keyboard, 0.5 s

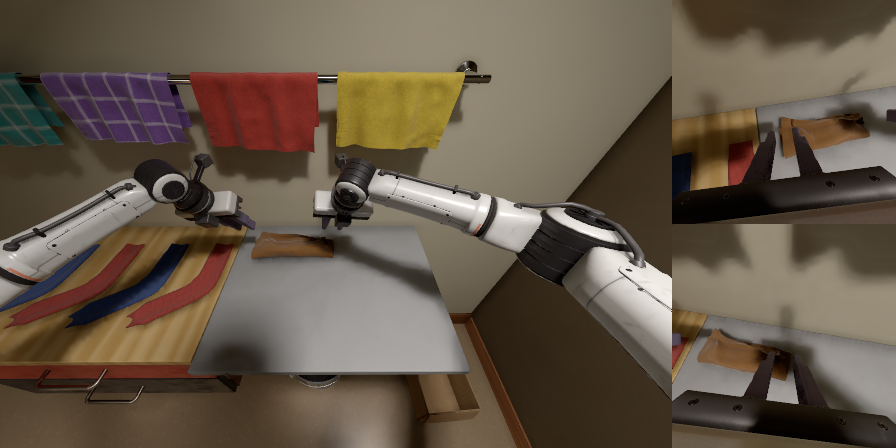R -11 426 471, -18 85 49, 98 15 10, 33. L -258 426 468, 17 85 50, 99 -15 -8, 31. Base. Head 0 42. Camera 1298, 0 67 74, 100 0 0

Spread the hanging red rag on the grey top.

R> d8 r26 s25 i5 L> a7 r25 s26 i5 z4
